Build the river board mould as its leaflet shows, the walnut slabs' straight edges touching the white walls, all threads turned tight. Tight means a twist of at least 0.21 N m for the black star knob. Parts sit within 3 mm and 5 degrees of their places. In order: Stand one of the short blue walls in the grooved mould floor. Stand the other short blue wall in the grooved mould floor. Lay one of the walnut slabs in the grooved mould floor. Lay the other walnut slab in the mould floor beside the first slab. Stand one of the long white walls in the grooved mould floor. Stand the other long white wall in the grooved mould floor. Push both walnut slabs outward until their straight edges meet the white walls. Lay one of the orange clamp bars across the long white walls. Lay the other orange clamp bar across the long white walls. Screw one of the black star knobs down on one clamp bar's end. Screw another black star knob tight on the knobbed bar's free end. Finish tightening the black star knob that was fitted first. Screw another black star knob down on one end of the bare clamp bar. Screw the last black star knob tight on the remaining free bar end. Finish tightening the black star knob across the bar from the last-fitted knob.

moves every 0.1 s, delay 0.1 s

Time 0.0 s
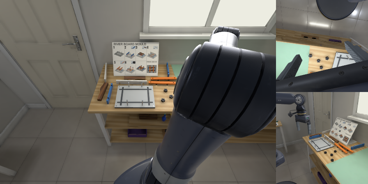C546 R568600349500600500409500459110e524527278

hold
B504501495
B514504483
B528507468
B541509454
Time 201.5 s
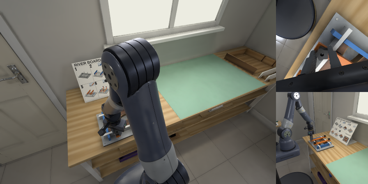C546 R470670335500600501412500547030e495537304

R501499500500554500500
R502499500500553500500
R502499500500550500500
R502499500500544500500
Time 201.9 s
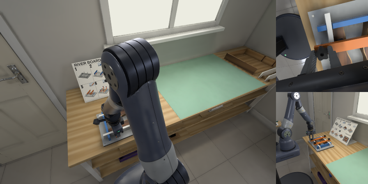C546 R470670335501600501480500598030e495537304

R502499500500532500500
R501499500500517500500
hold
hold
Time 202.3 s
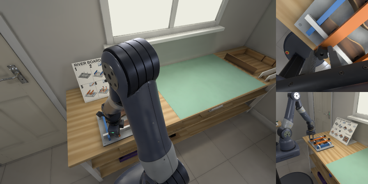C546 R470670335501600500508500600031e495537304

R500499500500501500511
hold
hold
R501500500
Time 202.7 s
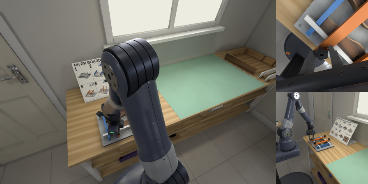C546 R470670335501600500509500600041e495537304

R501498500
R501488500
R501476500500498501500
R499465504500490501500
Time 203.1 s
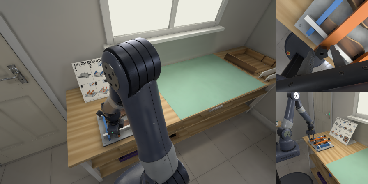C546 R470665335500600500508500600041e498534300

R496459510500479500500
R493467516500465500500
R492480521500455500500
R491489523500451500500
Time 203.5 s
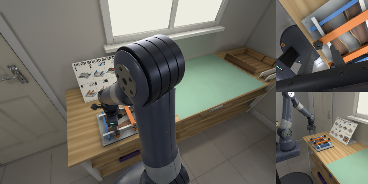C546 R468652340500600501470499595041e503532295

R491493523500450500500
R491496523500450500500
R491497523500449500500
R491498523500450500500
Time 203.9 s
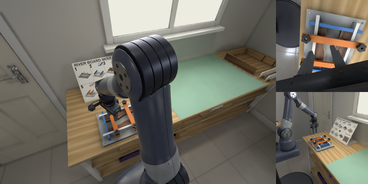C546 R464649350500600500413500550041e500534300

R491499523500450500500
R491500523500451500500
R491500522501450500500
R491500522501450500500
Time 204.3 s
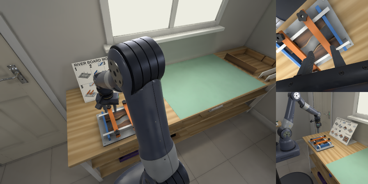C546 R459649362500600500405500468041e497538307

R491501523500450500500
R491503523500450500500
R491504523500449501500
R492507522500451501500
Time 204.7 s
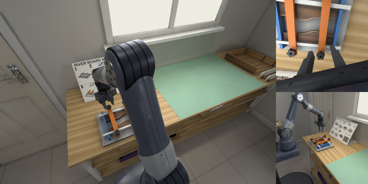C546 R455650371500600500445500417041e493543314

R492510522501452500500
R492517519501457500500
R493524515501465500500
R497527509500479501500
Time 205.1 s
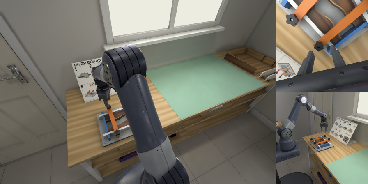C546 R452656380500600500509500400041e488550322

R499527503500492501500
R501525500
R501520499501500500460
R502511500
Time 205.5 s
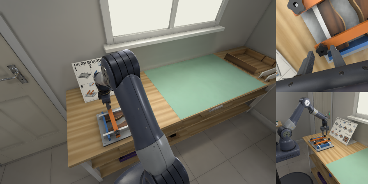C546 R451668381500600500522500402041e486555327

R501503500
hold
hold
hold
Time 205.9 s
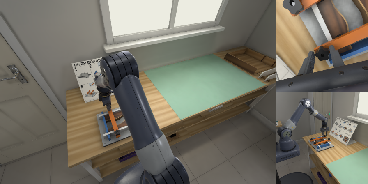C546 R451670381500600500522500402030e485555327

hold
hold
R501499500500503500500
R501499500500516500500
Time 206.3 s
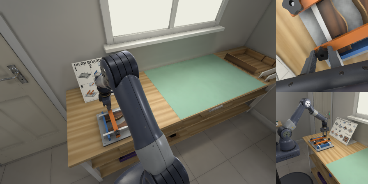C546 R451670381500600500517500402030e485555327

R501499500500530500500
R500499500500542500500
R500499500500549500500
R500499500500552500500
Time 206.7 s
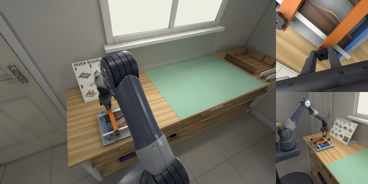C546 R451670381500600500456500410030e485555327

R501499501500553500500
R501499501500553500500
R501499501500553500500
R501499501500553500500
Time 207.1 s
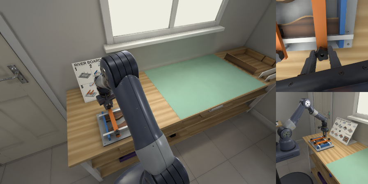C546 R451670381500600500405500468030e485555327

R501499501500553500500
R501499501500553500500
R502499501500554500500
R502499501500553500500
